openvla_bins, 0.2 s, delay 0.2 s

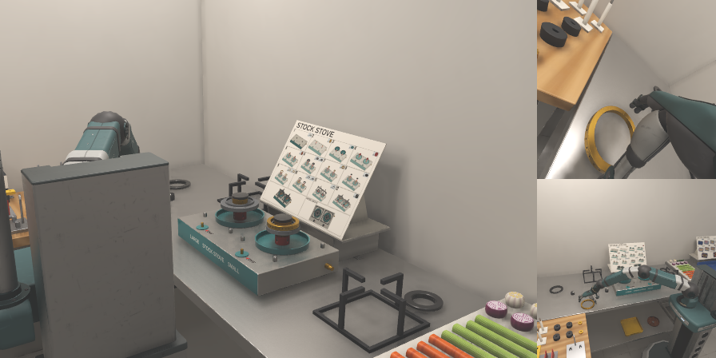R -464 106 1931, 7 95 32, -18 -30 94, 96, tips 15 -22 118, 21 116 118, 4 116 120. Base. Camera 695, 1 -96 -29

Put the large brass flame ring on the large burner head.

128 132 129 128 128 128 255 128 129 129 128 127 129 128 127 128 128 128 128
